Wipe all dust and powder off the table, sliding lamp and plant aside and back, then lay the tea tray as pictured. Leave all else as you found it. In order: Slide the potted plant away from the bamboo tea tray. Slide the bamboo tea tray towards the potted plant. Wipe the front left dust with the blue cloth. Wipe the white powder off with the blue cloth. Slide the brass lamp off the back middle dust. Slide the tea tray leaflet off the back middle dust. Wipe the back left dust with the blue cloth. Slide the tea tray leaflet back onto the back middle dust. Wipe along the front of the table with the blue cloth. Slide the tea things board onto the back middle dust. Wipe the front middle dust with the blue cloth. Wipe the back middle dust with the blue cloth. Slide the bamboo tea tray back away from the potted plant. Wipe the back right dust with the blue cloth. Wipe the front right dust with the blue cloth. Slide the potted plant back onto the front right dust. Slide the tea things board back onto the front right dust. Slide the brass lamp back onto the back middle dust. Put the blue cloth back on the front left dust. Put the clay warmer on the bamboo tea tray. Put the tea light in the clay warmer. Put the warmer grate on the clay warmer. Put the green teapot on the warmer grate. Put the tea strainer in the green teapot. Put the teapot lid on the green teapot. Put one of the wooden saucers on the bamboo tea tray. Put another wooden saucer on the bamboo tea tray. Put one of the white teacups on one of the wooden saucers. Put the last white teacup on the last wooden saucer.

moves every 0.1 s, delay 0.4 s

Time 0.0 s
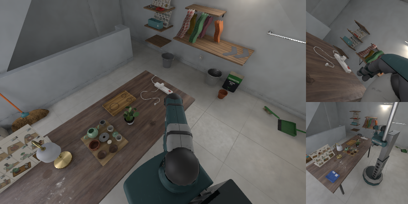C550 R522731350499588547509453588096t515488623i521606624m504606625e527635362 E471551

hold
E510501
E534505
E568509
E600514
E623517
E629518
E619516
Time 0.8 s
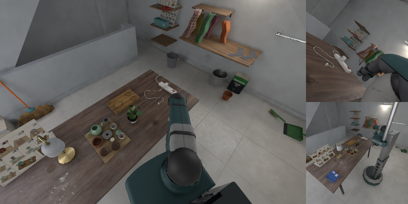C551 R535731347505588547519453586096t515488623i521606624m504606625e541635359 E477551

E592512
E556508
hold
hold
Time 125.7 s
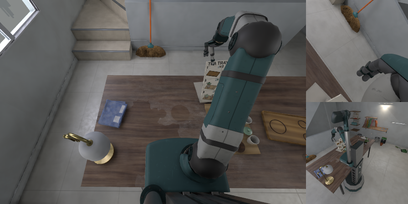C560 R583645410520595476490526596096t515488623i521605624m504606625e556548318 E500560

R447515487503494502500
R447514487502494502500
R447515487502493502500
R447515487502493502500
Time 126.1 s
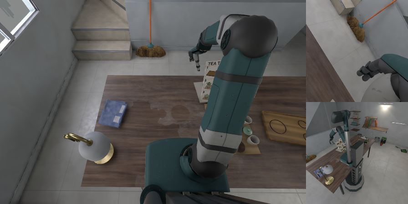C560 R561651405520596481482523596096t515488623i521605624m504606625e548544314 E500560

R447514486502493502500
R447514484502493503500
R448514482503493503500
R449514479503493503500
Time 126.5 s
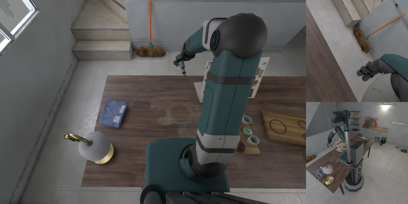C560 R542656400520597486474519595096t515488623i521605624m504606625e543543313 E500560

R450514477502492503500
R450514475501492503500
R451514474501492503500
R451514474502492503500
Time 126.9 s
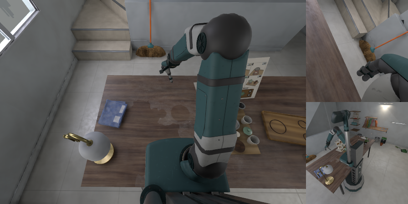C560 R518663393518598492462514591096t515488623i521605624m504606625e533543312 E500560

R451515474502492504500
R451515474501492504500
R451514474501492503500
R451514474501492503500
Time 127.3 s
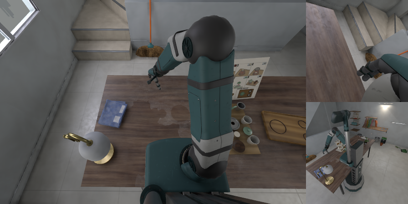C560 R498669383515599497451510587096t515488623i521605624m504606625e525544311 E500560

R451514473501492504500
R451514474501492504500
R452514474500492504500
R452514474500492504500
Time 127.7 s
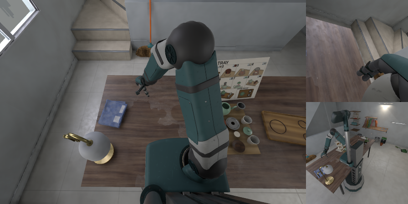C560 R478675373511599500441506580096t515488623i521605624m504606625e515547311 E500560

R451514474500492504500
R452514473500492504500
R453514474500493504500
R455513475500494504500
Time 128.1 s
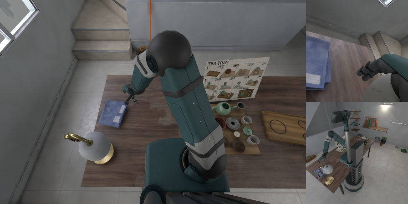C560 R458681363505600502431502573096t515488623i521605624m504606625e504552310 E500560

R464510480500495503500
R476506486500497502500
R487503492500499502500
hold
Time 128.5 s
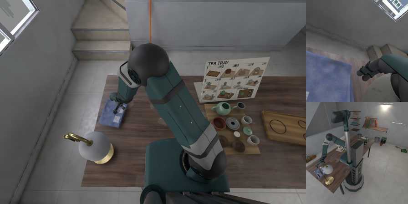C560 R441687354501600503424499566096t515488623i521605624m504606625e496557308 E500560

hold
hold
hold
hold
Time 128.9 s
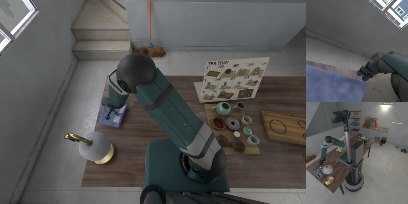C560 R430690348497600502421497562096t515488623i521605624m504606625e490561306 E500560

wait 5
R498513502498500497500
R496525504497500495500
R496530504497500496500
R498527502498500498500
R500523500
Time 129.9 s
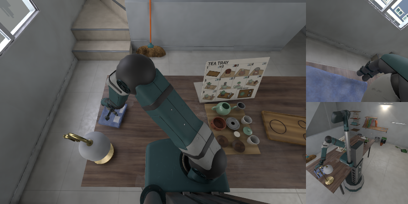C560 R430690348497600502421497562096t515488623i521605624m504606625e489563307 E500560

R498519499
R489511490500497500500
R482504480500494500500
R488503474500494499500
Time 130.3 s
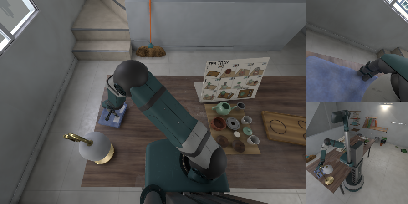C560 R428702349503600498421504562096t515488623i521605624m504606625e484572310 E500560

R500503475
R520503484499500500500
R537503495500504501500m501498501
R548503510503508504500m501497501
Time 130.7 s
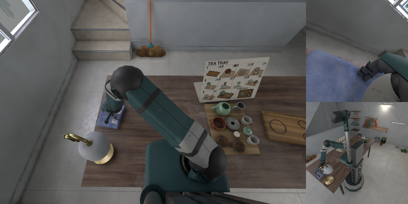C560 R424706344502600499418503558096t515488623i521606624m503607625e481574308 E500560

R551501523505511506500
R550500531505512505500i500498500m500497501
R549500534504513504500i500497501
R548500536503513502500i500499501
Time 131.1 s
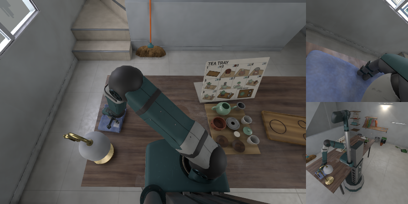C560 R431706340501600499419501558096t515488623i522607623m504609625e483571308 E500560

R548501537501513501500t497501500i500501500
R548502538501513500500m499501499
R548502537501513500500t496502500
R550502533501513500500
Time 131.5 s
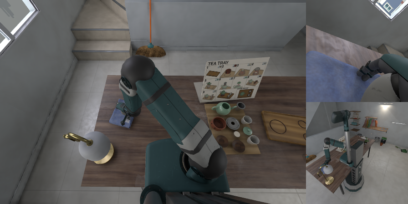C560 R453705352493600507432490572096t517487623i522604624m505605626e493569318 E500560

R553501528501513500500
R557501518501513500500t496503500
R560501510501513500500
R561502505501513500500t497503500
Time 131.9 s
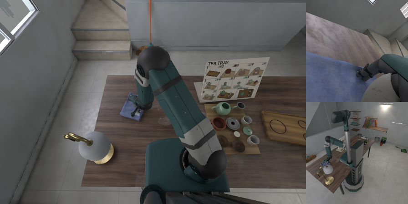C560 R472705367494600508447490584096t517486622i521602626m504606625e505569327 E500560

R560502504501513500500
R560501503501514500500t498503500
R561501502501514499500t498503501
R561502501501514499500
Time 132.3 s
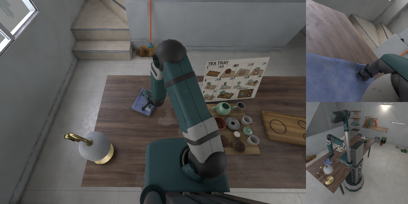C560 R495705374496600509464490593096t515489622i521601626m504606625e517568332 E500560

R560502501501515499500
R561502500501515500500
R561502500501515499500t498501500
R557502500500514499500
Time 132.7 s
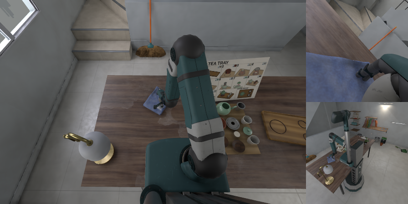C560 R519705375498599510483490598096t515491623i521601626m504606625e532568336 E500560

R549502499499512499500
R527504500496506500500
R503505499493500500500
R479504490492494500500
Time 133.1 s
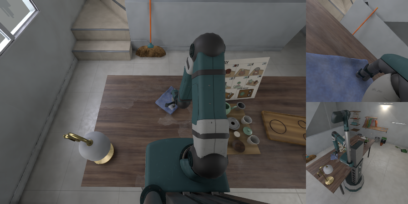C560 R543705375500600510504490599096t516491623i521601626m504606625e547568336 E500560

R464502477493490500500i500505498
R458501465495489500500t502500500i500506498
R460502459497489500500m501498501
R466502459499490500500t502500500
